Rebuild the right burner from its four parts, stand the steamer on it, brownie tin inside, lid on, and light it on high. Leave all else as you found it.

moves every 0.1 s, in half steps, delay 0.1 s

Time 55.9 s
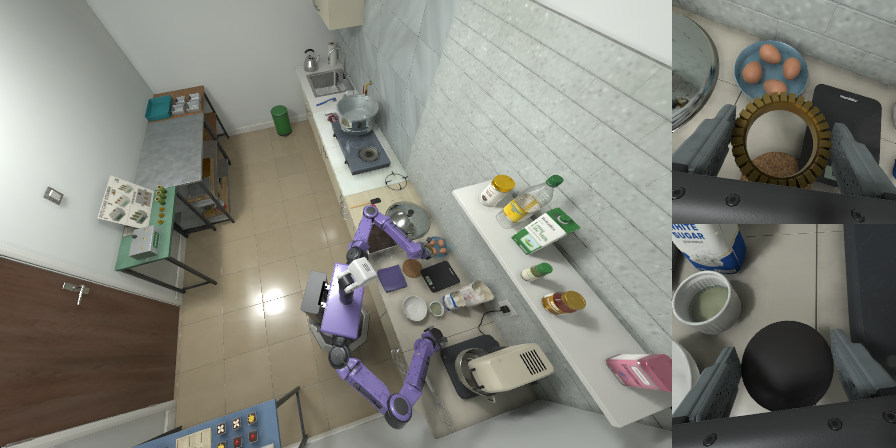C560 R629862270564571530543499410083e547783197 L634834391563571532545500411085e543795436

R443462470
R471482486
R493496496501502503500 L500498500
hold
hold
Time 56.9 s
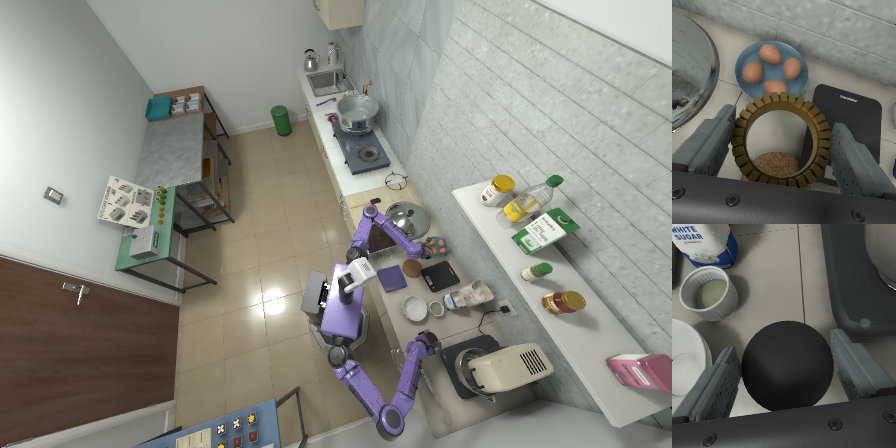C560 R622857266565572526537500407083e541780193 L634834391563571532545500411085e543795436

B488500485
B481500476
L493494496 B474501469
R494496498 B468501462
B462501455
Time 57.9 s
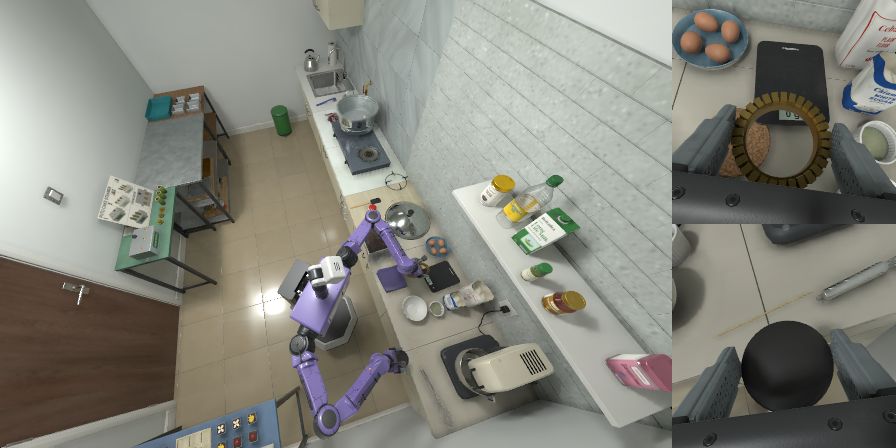C560 R568858240569572505506500400083e468780195 L619835354570571510515500401085e546795425

B436505422
R497498501 B434505418
B432505415
B431506415
L499498502 B430506413
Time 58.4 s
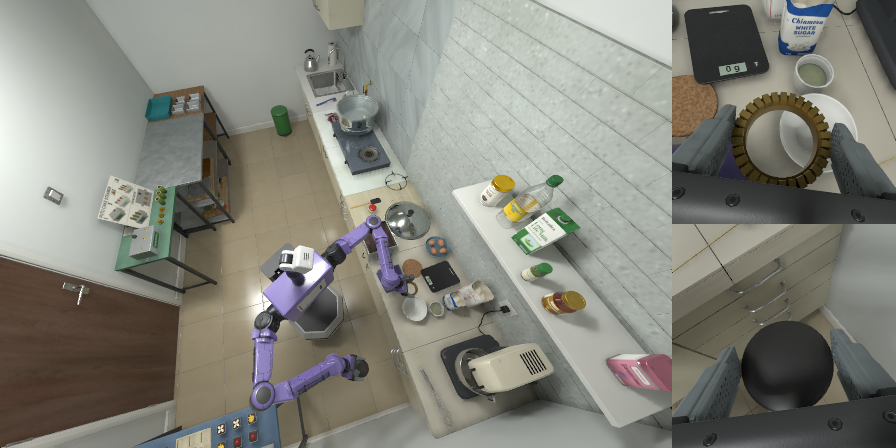C560 R511858231568572484477500403083e402780219 L593834326570571489485500401085e545795415

B430506414
B431506416
B433506416
B435505419
B437505424
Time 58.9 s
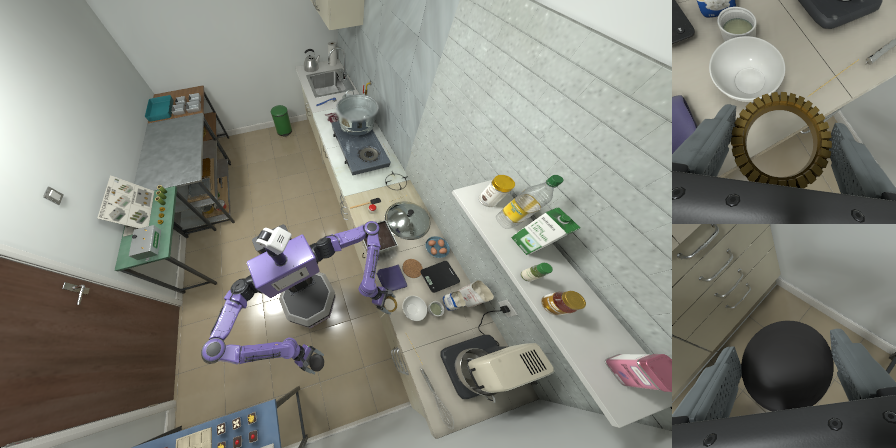C560 R452857241560572464448500415083e345780262 L560834306564570468456500410085e542794406

B440505427
B444504431
B449504438
R503500499 B454503443
L503500499 B459503449
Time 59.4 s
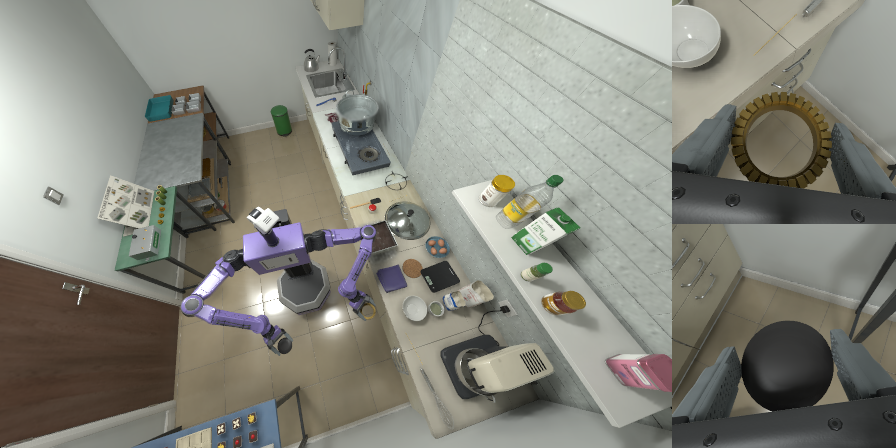C560 R409857262549572450429500430083e311780308 L530834298554570454435500424085e537795399

R503500499 B464502458
R503500499 B470502466
L502500501 B476501475
L502500501 B483501482
R504500498 L504500501 B490501490
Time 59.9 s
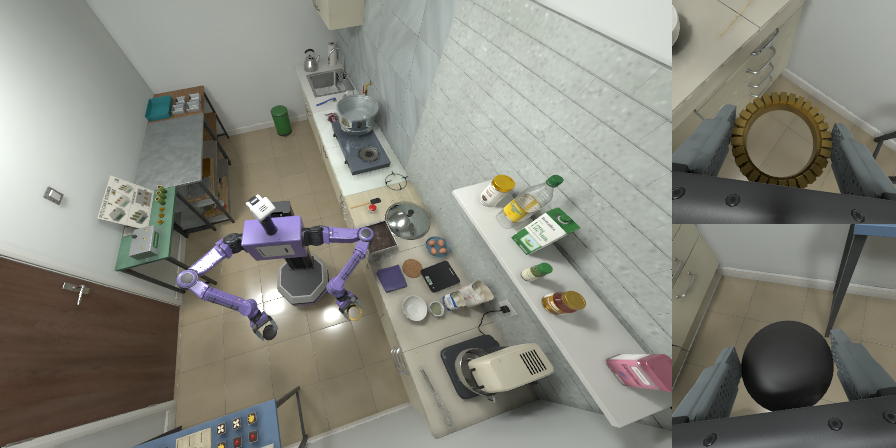C560 R391857276542572445420500439083e298780335 L514834298548570447426500433085e534795397

L503500499 B496501495
B495501498
B490501498
B482501499
B474501502
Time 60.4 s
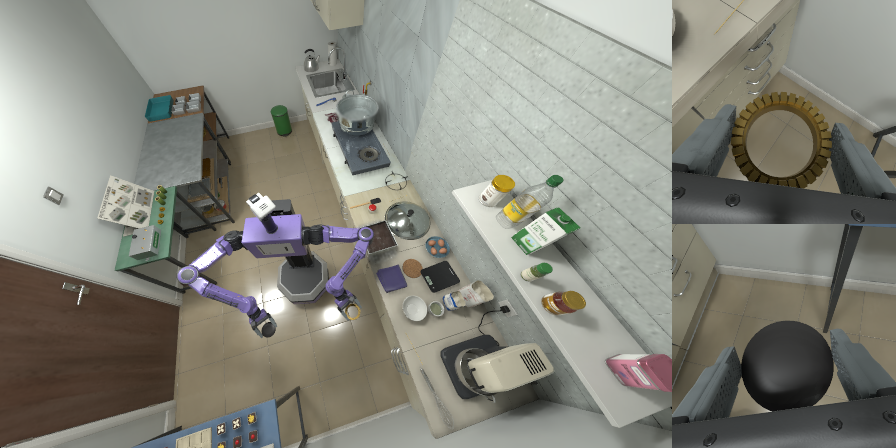C560 R389858280541572444419500441083e297780341 L513835300547571447425500434085e533795400

B466501505
B460500508
B453500509
B447499508
B442499507
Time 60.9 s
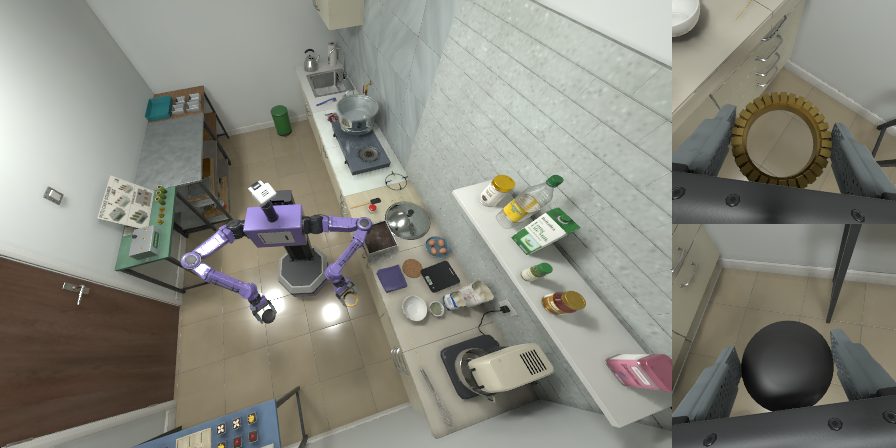C560 R387858302541572444419500441083e296780363 L511835321546571447425500434085e532795421

B438499507
B433499505
B429499505
B427498504
B425498503
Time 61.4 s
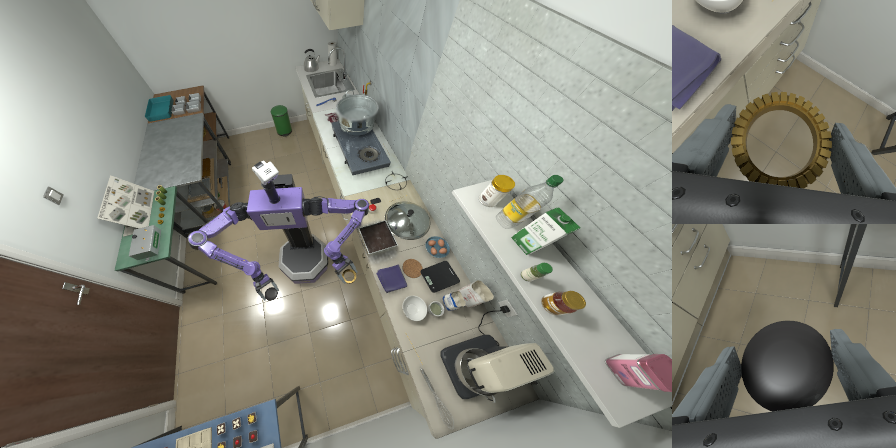C560 R386857337542572444420500440083e295780397 L510835357547571447425500434085e530795457

B424498501
B424499499
B425499499
B426499499
B428499499
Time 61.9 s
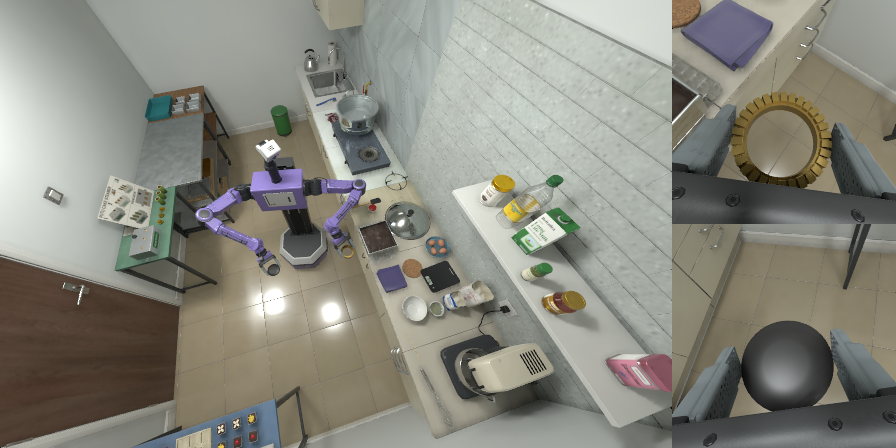C560 R385857376542572444420500440083e293780436 L509834397547571447425500433085e528795497

B431499498
B434499497
B439499497
B444499497
B449499498
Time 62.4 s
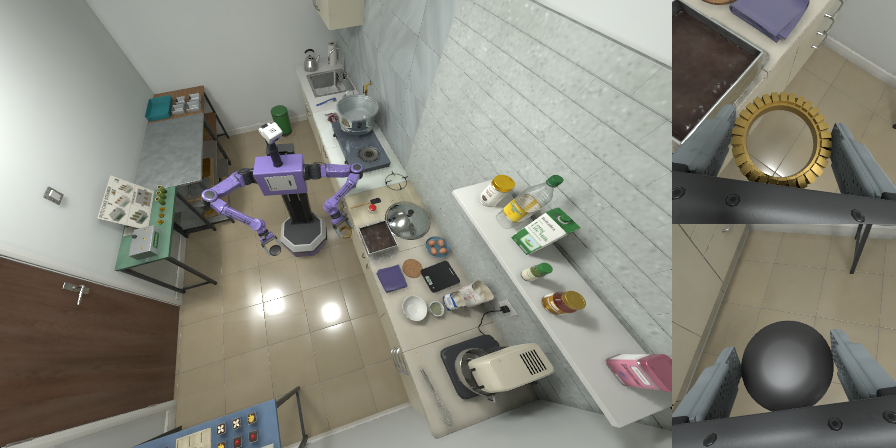C560 R383857410542572444420500440083e291780469 L506834430547570447425500433085e526795530

B455499498
B462499498
B469500497
R499502497 B477500497
B484500499
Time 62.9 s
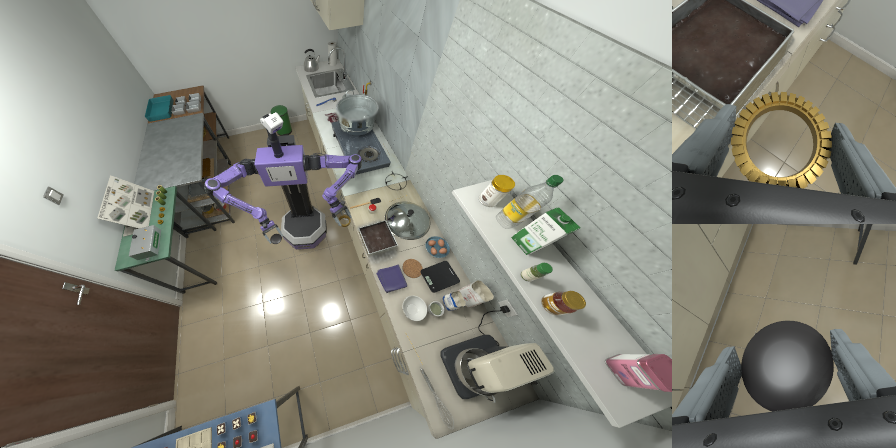C560 R381857428541572444420500441083e289780488 L505834448547570447425500434085e525795548

B492499501
B495499504
B490499513
B480499526
B469498536
